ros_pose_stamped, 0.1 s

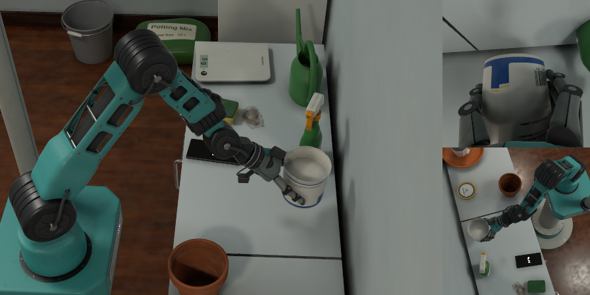R 572 178 131, 80 0 -59, 0 100 0, 94, tips 0 -57 123, 19 49 123, 0 52 123, -19 54 125. Camera 440 -962 1449, -3 68 -73, 100 4 0
pose: {position: {x: 0.5721, y: 0.1780, z: 0.1311}, orientation: {x: 0.000, y: 0.893, z: 0.002, w: 0.451}}
gripper: {position: 0.0943}
thumb: {thumb_x: 0.0000, thumb_y: -0.0574, thumb_z: 0.1232}
index: {index_x: 0.0193, index_y: 0.0492, index_z: 0.1234}
middle: {middle_x: 0.0000, middle_y: 0.0516, middle_z: 0.1230}
ring: {ring_x: -0.0193, ring_y: 0.0543, ring_z: 0.1245}

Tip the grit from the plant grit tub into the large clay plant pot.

pose: {position: {x: 0.5514, y: 0.1693, z: 0.1440}, orientation: {x: 0.083, y: 0.892, z: -0.037, w: 0.442}}
gripper: {position: 0.0794}
thumb: {thumb_x: 0.0000, thumb_y: -0.0274, thumb_z: 0.1261}
index: {index_x: 0.0193, index_y: 0.0322, index_z: 0.1241}
middle: {middle_x: 0.0000, middle_y: 0.0310, middle_z: 0.1234}
ring: {ring_x: -0.0193, ring_y: 0.0407, ring_z: 0.1269}
